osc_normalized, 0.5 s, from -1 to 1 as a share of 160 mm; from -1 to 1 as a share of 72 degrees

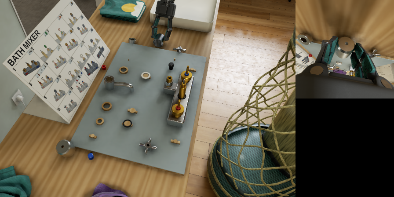R 502 -467 44, 33 47 -82, -81 59 1, 48. Camera 845 462 797, -18 -60 -78, -96 29 0

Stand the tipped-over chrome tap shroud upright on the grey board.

[0.108, 0.063, 0.108, -0.195, 0.016, 0.096, 0.31]
